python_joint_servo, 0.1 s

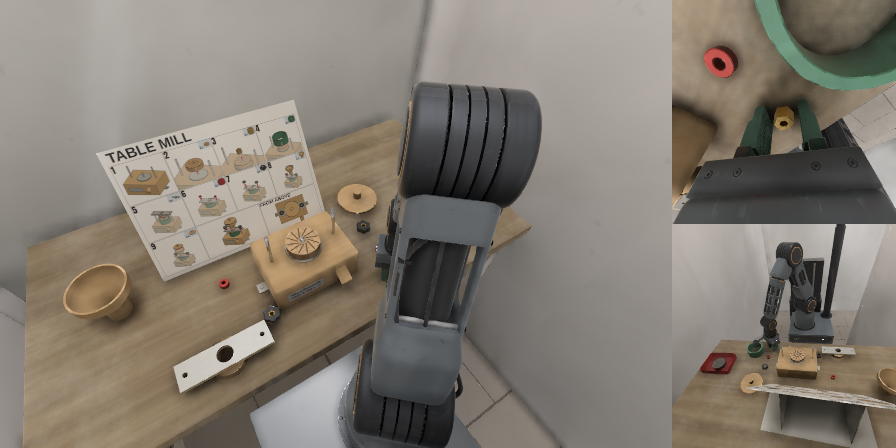R joints 40 16 139 0 25 0, 286 -192 17, 0 0 -100, -65 -76 0, 34. Torso joints 488. Base. Camera 7 127 662, 56 -33 -76, -51 -86 0
arm.servo_j([0.703, 0.274, 2.427, -0.007, 0.437, 0.007])
arm.gripper.move(0.034)
torso.move(0.488)
base.move(0.000, 0.000, 0.000)

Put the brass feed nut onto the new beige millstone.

arm.gripper.move(0.002)
